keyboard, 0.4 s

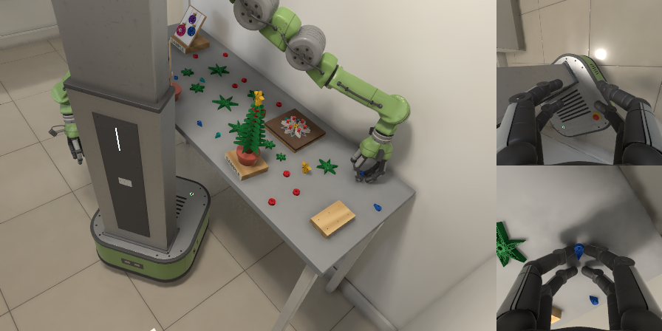R 496 834 785, -1 99 -10, 100 0 -7, 12, tips 18 -14 146, 18 14 146, -18 11 146, -18 -11 146. L -515 1111 1000, 17 91 -39, -58 41 71, 50, tips 18 33 147, 18 -33 147, -18 -33 147, -18 33 147. Base. Camera 1630, 10 73 68, 99 -13 0

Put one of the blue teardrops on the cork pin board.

R> a7 r25 w4 q2 x12
